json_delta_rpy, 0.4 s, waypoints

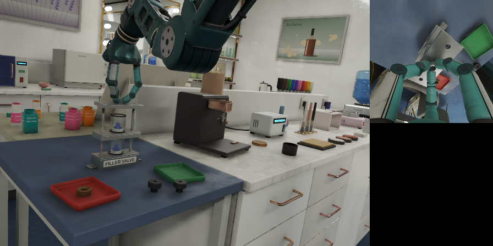R 490 -372 1067, 0 0 -100, -91 42 0, 10, tips 0 -11 151, 13 8 152, -12 7 151. Camera 104 344 1160, 26 -95 -18, -95 -28 11

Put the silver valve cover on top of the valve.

{"arm": {"position": {"x": -0.7, "y": 0.3, "z": -6.5}, "rotation": {"roll": -0.1, "pitch": 0.0, "yaw": 0.0}, "grip": 0.06, "thumb": {"thumb_x": 1.0, "thumb_y": 16.0, "thumb_z": -10.0}, "index": {"index_x": -29.0, "index_y": -14.0, "index_z": -21.0}, "middle": {"middle_x": 27.0, "middle_y": -10.0, "middle_z": -19.0}}}
